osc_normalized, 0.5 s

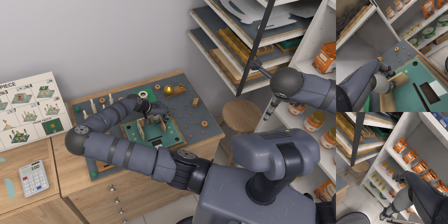R 330 0 444, 0 0 -100, 87 -50 0, 96, tips 15 -12 123, 21 106 124, 4 106 125, -13 107 122, -28 104 102. L 374 423 82, 6 -7 -100, -72 68 -9, 1, tips 15 -39 124, 24 -55 126, 6 -55 125, -10 -42 56, -22 -42 51. Base. Camera -282 148 1077, 57 21 -79, 38 -93 2

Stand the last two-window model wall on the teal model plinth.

[0.000, 0.000, 0.000, 0.000, 0.000, 0.000, -1.00, 0.000, 0.000, 0.000, 0.000, 0.000, 0.000, 0.000, 0.000, 0.000, 0.000, 0.000, 0.000, 0.000, 0.000, 0.000, 0.000, 0.002, -0.021, 0.000, 0.000, 0.000, 0.92, -0.008, 0.088, 0.027, 0.010, -0.051, 0.016, 0.002, -0.046, 0.018, 0.003, -0.010, -0.009, 0.000, 0.000, 0.000, 0.000, 0.000, 0.000]
